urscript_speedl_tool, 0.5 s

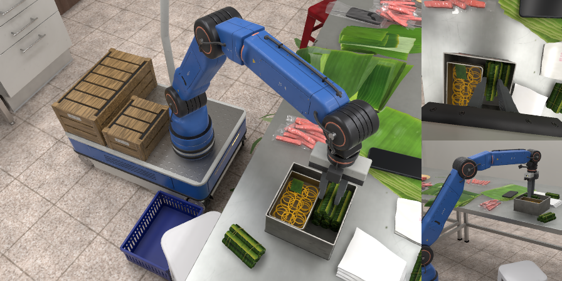R 245 888 555, 0 100 0, 87 0 -50, 29. Camera 976, -6 76 65, 100 8 0

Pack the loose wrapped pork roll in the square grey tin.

speedl(in_tool([0.000, 0.001, -0.105, 0.00, 0.00, 0.00]), a=5)
rq_move(117)
